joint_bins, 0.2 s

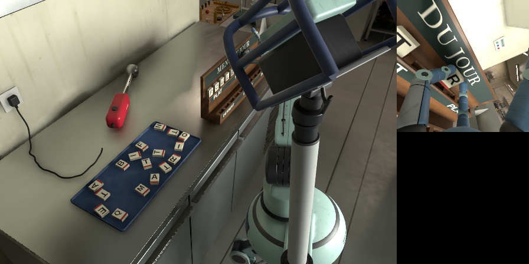R joints 88 71 47 108 72 -60, 227 -782 187, 93 -37 -1, -31 -80 51, 92, tips 0 -24 146, 98 57 127, -21 13 147. Torso joints 268. Base. Camera 24 723 971, 22 -72 -66, -96 -29 -1

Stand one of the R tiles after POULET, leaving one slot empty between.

128 130 125 129 128 128 139 128 128 128 128 128 128 128 128 128 128 128 128 128
